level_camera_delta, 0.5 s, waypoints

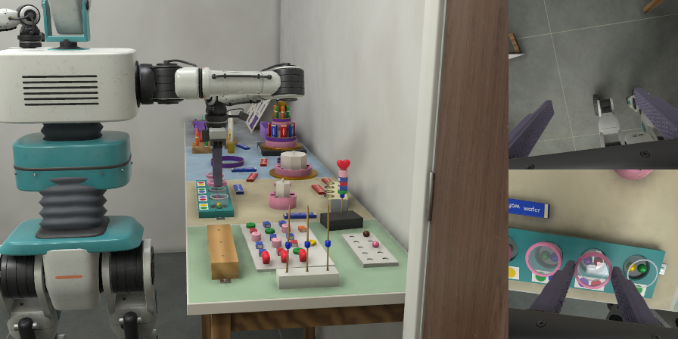R -114 477 1775, 0 100 -1, 12 -1 -99, 59. L -672 244 1826, 0 100 0, 99 0 12, 128. Base. Camera 556, 0 24 97, 100 0 0

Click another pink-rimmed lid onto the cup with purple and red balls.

R500515500500502501494 L500500500 B500500500
